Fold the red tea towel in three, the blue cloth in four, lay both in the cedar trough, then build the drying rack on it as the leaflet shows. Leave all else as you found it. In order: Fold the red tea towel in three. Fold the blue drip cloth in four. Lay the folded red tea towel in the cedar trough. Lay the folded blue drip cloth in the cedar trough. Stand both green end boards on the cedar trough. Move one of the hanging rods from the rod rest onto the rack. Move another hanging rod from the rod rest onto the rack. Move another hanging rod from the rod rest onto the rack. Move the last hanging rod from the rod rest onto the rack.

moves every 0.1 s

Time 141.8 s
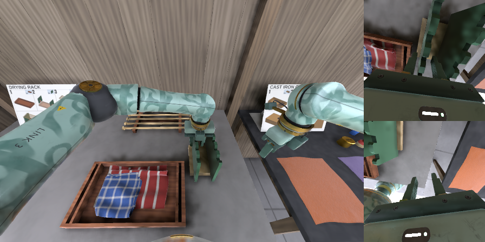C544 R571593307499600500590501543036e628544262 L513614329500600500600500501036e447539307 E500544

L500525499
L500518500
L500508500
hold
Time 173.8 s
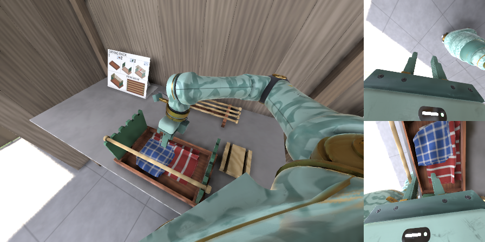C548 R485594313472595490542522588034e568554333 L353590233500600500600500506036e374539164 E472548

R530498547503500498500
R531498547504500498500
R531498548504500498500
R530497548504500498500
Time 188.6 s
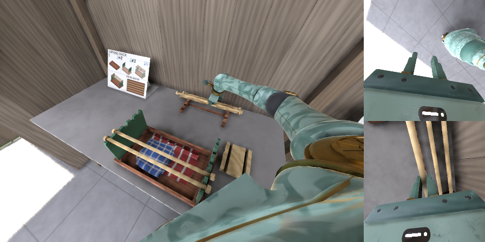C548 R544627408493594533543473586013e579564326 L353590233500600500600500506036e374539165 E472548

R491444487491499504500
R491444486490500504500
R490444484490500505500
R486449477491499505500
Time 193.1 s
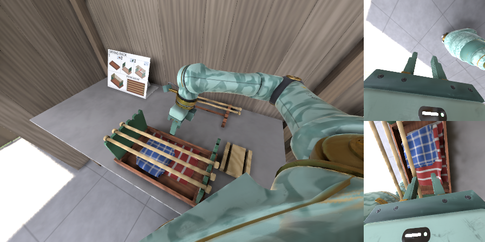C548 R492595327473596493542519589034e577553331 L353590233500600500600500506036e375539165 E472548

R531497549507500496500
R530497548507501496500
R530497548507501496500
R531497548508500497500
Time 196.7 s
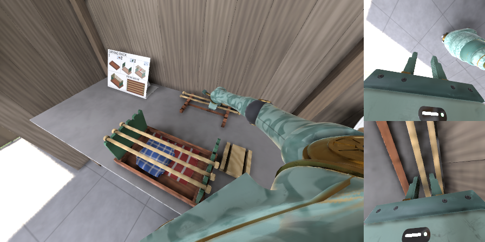C548 R552646423506582557537445575013e565573327 L353590233500600500600500506036e375539164 E472548

hold
hold
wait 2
R496485492
R492470484
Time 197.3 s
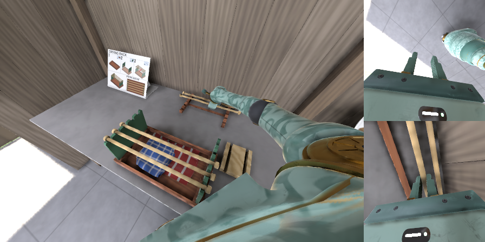C548 R551642421506582557537445575013e568572326 L353590233500600500600500506036e375539164 E472548

R492456481497500502500
R491449483494499504500e530475499
R491445487491499505500
R492444489489500505500
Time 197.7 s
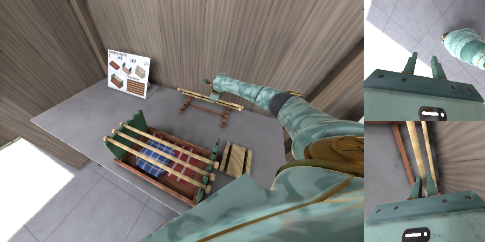C548 R547622415502587550539453579013e582563325 L353591233500600500600500506036e375539165 E472548

R493444490488500505500
R492444489489499505500
R487447482489499505500
R482454473489500505500
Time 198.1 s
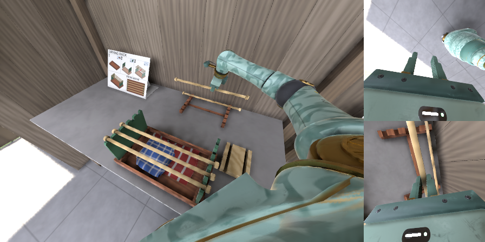C548 R543601408495593536542469585013e584555327 L353591233500600500600500506036e374539165 E472548

R476468464491500505500
R472483456492500504500
R470494451493499503500
R469500450493499503500
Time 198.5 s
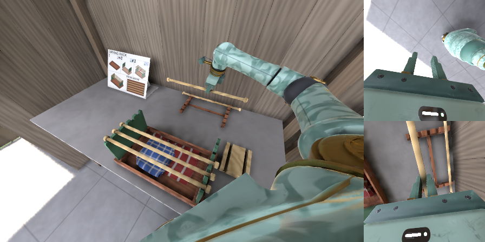C548 R531595390490596527543479588013e588551326 L353591233500600500600500506036e374539165 E472548

R468502450492500503500
R468503450492500503500
R468502450493499504500
R468502450493499504500
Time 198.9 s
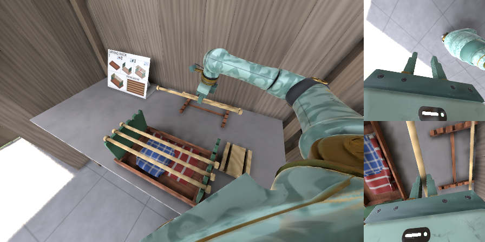C548 R518596370486597518543490589013e589552325 L353591233500600500600500506036e375539165 E472548

R468502450492500504500
R468502450492500503500
R468502449493499503500
R468502449493499503500
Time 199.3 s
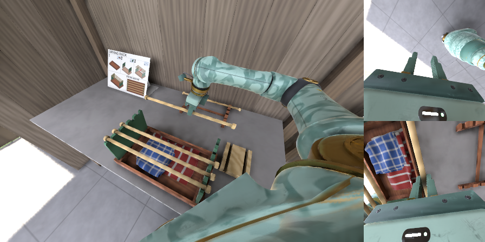C548 R505598350481598509544500590013e585553327 L353591233500600500600500506036e375539165 E472548

R468502449493499503500
R468501450493499504500
R468501450493500504500
R470501454494500503500
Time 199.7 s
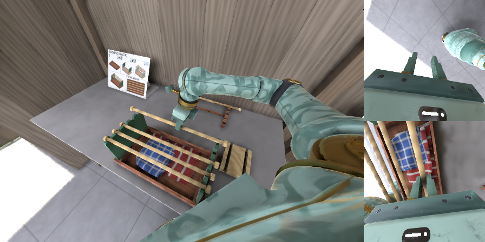C548 R492599329477597500543511589013e578555330 L353591233500600500600500506036e375539165 E472548

R481500470496500502500
R493499488
hold
hold
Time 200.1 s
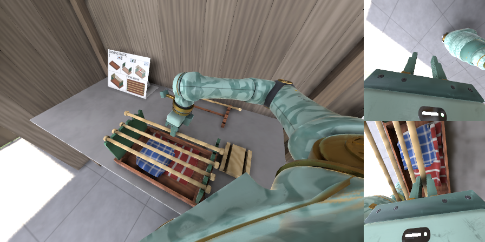C548 R489599324476597497543514589013e573557331 L353591233500600500600500506036e374539165 E472548

hold
hold
R499509501500499500500
R499518501
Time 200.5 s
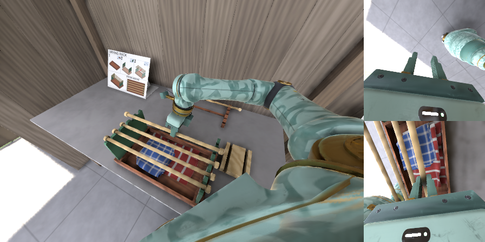C548 R489602325476597497542514590013e573557331 L353591233500600500600500506036e375539165 E472548

R500520501
R500514500
R500507499
hold
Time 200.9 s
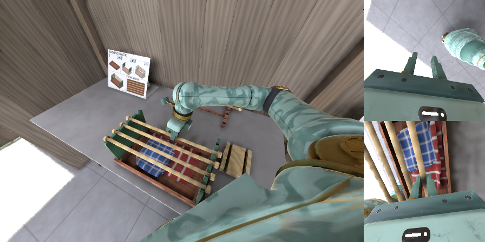C548 R488607325476597497542514590013e573561329 L353591233500600500600500506036e375539165 E472548

hold
R501499500
R501499500500500500521
hold
hold
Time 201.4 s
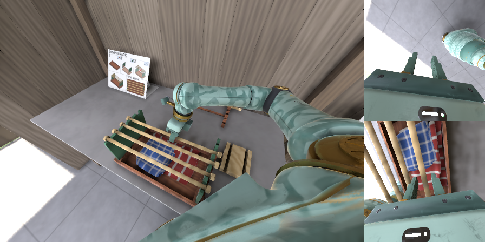C548 R489607325476597497542514590034e574561329 L353591233500600500600500506036e375539165 E472548

hold
R500495500
R501477502
R505460506
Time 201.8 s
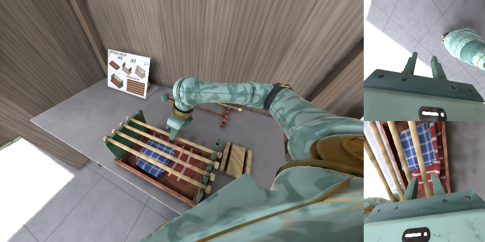C548 R489602325475597497542514590034e574559330 L353591233500600500600500506036e375539165 E472548

R518464519502500499500
R531481532503500498500
R538492541504500498500
R540497543505500498500
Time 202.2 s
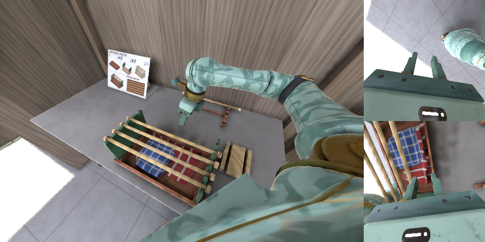C548 R501594339478597502542508590034e582552328 L353591233500600500600500506036e374539164 E472548

R540498543505500497500
R539497542505501497500
R539497542505501498500
R540497543506500498500
